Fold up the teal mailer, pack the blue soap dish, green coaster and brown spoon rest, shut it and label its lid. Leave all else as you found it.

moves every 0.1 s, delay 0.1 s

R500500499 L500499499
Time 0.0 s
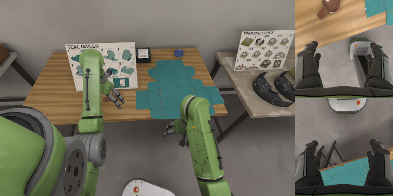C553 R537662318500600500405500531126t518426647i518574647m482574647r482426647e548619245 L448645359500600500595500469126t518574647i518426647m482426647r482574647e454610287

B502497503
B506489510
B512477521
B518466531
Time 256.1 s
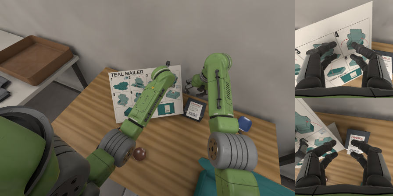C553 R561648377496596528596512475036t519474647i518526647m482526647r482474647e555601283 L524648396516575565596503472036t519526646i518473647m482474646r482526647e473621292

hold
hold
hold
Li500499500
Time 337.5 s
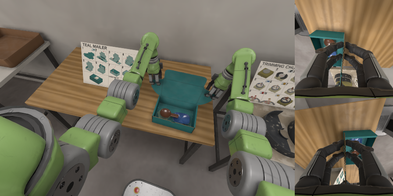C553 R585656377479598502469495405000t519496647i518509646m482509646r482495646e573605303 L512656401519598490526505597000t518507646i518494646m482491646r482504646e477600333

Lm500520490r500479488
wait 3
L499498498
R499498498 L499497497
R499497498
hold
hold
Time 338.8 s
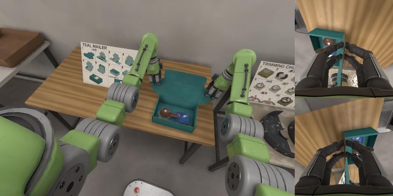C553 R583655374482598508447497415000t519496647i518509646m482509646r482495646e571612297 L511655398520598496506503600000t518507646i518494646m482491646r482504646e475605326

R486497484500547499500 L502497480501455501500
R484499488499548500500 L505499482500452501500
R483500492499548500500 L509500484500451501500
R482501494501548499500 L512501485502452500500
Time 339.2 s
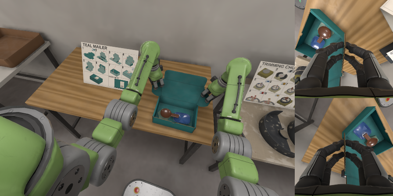C553 R579655371493598518405499468000t519496647i518509646m482508646r482495646e564621290 L513655392516598510442501582000t518507646i518494646m482491645r482504646e475612316

R480501494504548499500 L513501484504452499500
R479502492507546499500 L512502481506455496500
R480503490511540499500 L510503480509461494500
R484506486515526498500 L504506479513474493500
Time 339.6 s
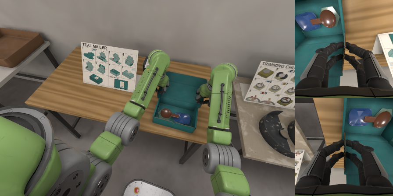C553 R572656367509596527405500532000t519496647i518509646m482507646r482494646e556627280 L517656385509596527405500530000t518507646i518494646m482491645r482505646e476617303

R488509483518512497500 L499509480517487493500i500522488m500519491
R491512482519504495500e493518472 L496512480518496493500e479535456
R492512482519501494500 L496513481518499493500
R493514482520500494500 L495515483518500494500
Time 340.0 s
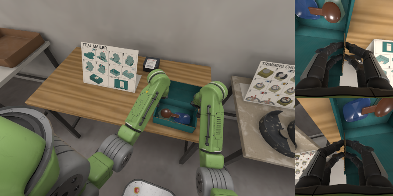C553 R568660362519586548409496542000t519496647i518509646m482507646r482494646e551638262 L516659379514586550402504519000t518507646i518494646m482491646r482504646e468630285

R493515483519499494500 L495516483519501494500
R494516484518499493500 L495517485520502495500
R494517486519498492500 L495519486520502495500
R495519487519498492500e498513448 L495520487520502495500e483508476
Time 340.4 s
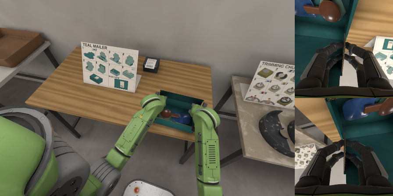C553 R567666356525568569409493540000t519496647i518509646m482507646r482494646e549646240 L514665374520568571403506522000t518507646i518494646m482491646r482504646e457638268

R496519488519497492500 L495520488519502496500
R497518489518497491500t500516491m500479489r500523487 L495520490519503496500
R497517491516497491500 L495520491519503497500
R498515492513497492500 L497518493515503499500
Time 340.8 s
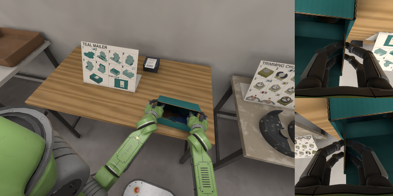C553 R566672353529547583407495536000t519496646i518509646m482507646r482494646e549647224 L512671371526546585404505526000t518507646i518494646m482491646r482504646e449640257

R498512495510497494500t500512494i500483492m500484492r500517491 L498514495511503499500t500489495i500517492m500515493r500484492
R498506497506498496500t500504499i500494498m500494498r500506498 L499509497507502499500t500496498i500506497m500505498r500494497
Rt500499500i500501500m500501500r500499500 Lt500501500i500499500m500499500r500500499
Rt500499500i500501500m500501500 Lt500501500m500498500r500501500
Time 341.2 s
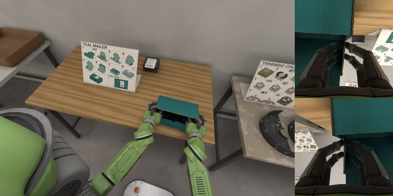C553 R566675352530537588406497533000t519495647i518510646m482508647r482492647e550647220 L512674369528536589404504529000t518508646i518493646m482490646r482506647e446642254

R499500500t500499499i500502499m500502499r500499499 L500502499500500501500t500502500i500498500m500498500r500501500
Rt500498499i500502499m500503499r500499499 Lt500502500i500498500m500497500r500501500
Rt500493499i500505500m500506500r500495499 Lt500506500i500493500m500494500r500506499
Rt500486500i500511501m500511501r500489500 Lt500510500i500489500m500491500r500514499
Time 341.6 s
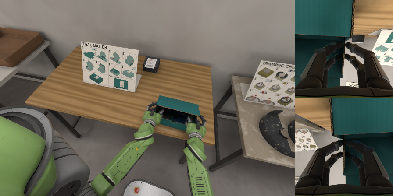C553 R566675352529537588406497533006t519491646i518513646m482511646r482489647e550647219 L512675369528537589404503529006t518512646i518490646m482487646r482509647e446642254

Rt500488500r500488499 Lt500508500m500493500r500515499
Rt500494500i500505500m500506500 Lr500509500
Rm500502500r500497500 Lr500502500
Ri500499500r500501501 Lr500499501
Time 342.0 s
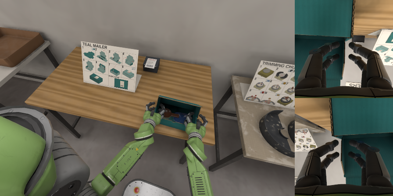C553 R566675352529537588406497533025t519480646i518521646m482520647r482478646e550647219 L512675369528537589404503529023t518519646i518481646m482480646r482521646e447642254

R499498497 L499499498
R497493488499500500500r500502500 L495493488500501501500
R494487477498499499500 L492487478499501502500
R491484472498498499500 L490484472498501502500
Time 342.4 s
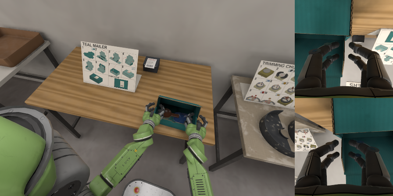C553 R564673347529538588405498532024t519480646i518520646m482520647r482480647e550646214 L510672364528538588405502530023t518520646i518480646m482480646r482521647e443640250

R491484472498499499500 L490484473499501502500
R495490483 L494490483
L498497495500500501500
hold
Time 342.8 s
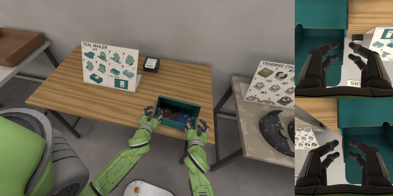C553 R562668340529540587405500531024t519480646i518520646m482520647r482480647e552644209 L508668358528539587405500531023t518520646i518480646m482480646r482520647e438638247

hold
R500500500
hold
L500500499
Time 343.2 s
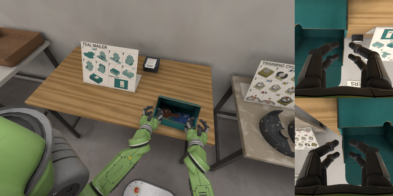C553 R562668340529540587405500531024t519480646i518520646m482520647r482480647e552644208 L508668358528540587405500531023t518520646i518480646m482480646r482520647e438638246

R500501500
hold
hold
L500500500
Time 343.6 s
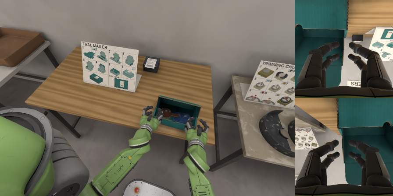C553 R562669340529540587405500531024t519480646i518520646m482520647r482480647e552644209 L508669358528540587405500531023t518520646i518480646m482480646r482520647e438638247

hold
R501497491 L500503501504497499500t500501500i500499500m500499500
R503494477 L501508504513492498500
R505492467t500499500i500501500m500501500r500499500 L504510505519488497500
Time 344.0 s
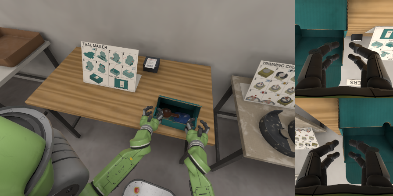C553 R563668336529540587405500531024t519480646i518520646m482520647r482480647e552643204 L508670359524533592403498525025t518520646i518480646m482479646r482520647e438640248

R499485475496502504500t500497500i500503500m500503500r500497500 L505506505521493496500r500501500
R488475491490506509500 L504505506519502495500
R479468503485509513500e508502538 L502507507516509495500
R476466507483510514500e500501552 L501509507514511495500
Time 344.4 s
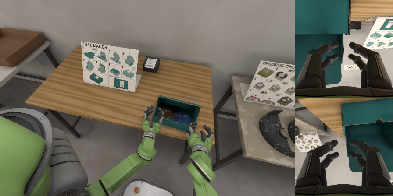C553 R559660330530553579408494539030t519477646i518523647m482523647r482477647e554641206 L509673362524505597403499524025t518520646i518479646m482479646r482521647e440646252

R475462509480508515500e490494564 L501508504510508497500e506504498
R475457510477506516500e483484575 L500504500504504499500e503504499
R475451512476504515500e481471581 L500499499e500502499
R480456517477501512500
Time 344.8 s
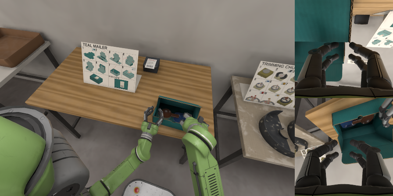C553 R549644333522580556414488550030t519477646i518523647m482523647r482477647e549635234 L510675363531496595405499531025t518520646i518479646m482479646r482521647e442647251

R485465524479497509500
R488472528481495508500
R489475529481495507500
R490480532482492505500
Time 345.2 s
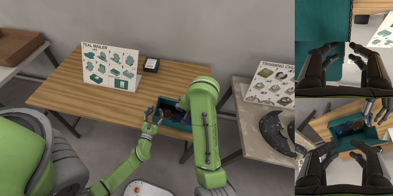C553 R543632343510595531413493549030t519477646i518523647m482523647r482477647e546616261 L510675362531496595405499531025t518520646i518479646m482479646r482521647e442647251

R489487537484488503500
R489492541486486502500
R489494539488486501500e496461549 Le501500500
R493496523493491501500
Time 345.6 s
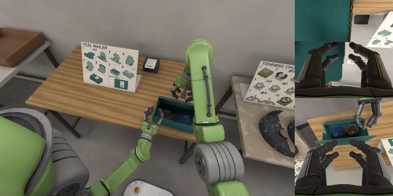C553 R538628359503599510406500533030t519477646i518523647m482523647r482477647e544597283 L510675362531496595405499531025t518520646i518479646m482479646r482521647e442647250

hold
hold
hold
hold
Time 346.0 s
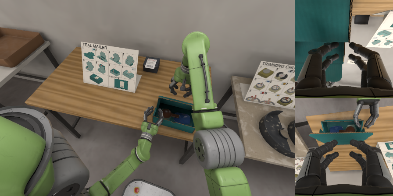C553 R537628361502600508405500530030t519477646i518523647m482523647r482477647e544595285 L510675362531496595405499531025t518520646i518479646m482479646r482521647e442647250

hold
R501501501
hold
hold
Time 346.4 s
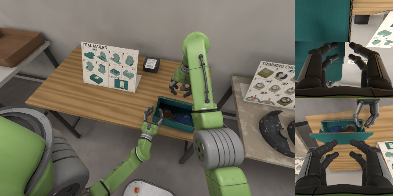C553 R538628361502600508405500530030t519477646i518523647m482523647r482477647e544596285 L510675362531496595405499531025t518520646i518479646m482479646r482521647e442647250

hold
R500510498
R500520498e500511498 L501499500
R500525498500501500500e500512495 L503499507
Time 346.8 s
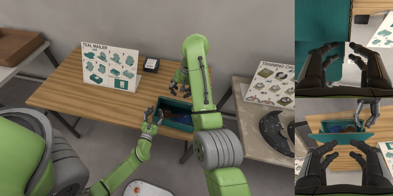C553 R538632361503600508405500530030t519477646i518523647m482523647r482477647e544598284 L510675362531496595405499531025t518520646i518479646m482479646r482521647e442648251

R499523498e500513496 L505499515e505502504
R498518493e500514493 L506499518e513503511
R496512487 L506499518
R495510483 L507498518
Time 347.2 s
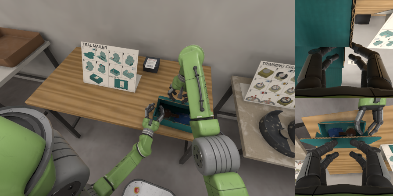C553 R537640358503600509405500531030t519477646i518523647m482523647r482477647e544603280 L512675369532496595405499532025t518520646i518479646m482479646r482521647e447649254

R495510483 L506498516
R497505489 L503499509
hold
hold
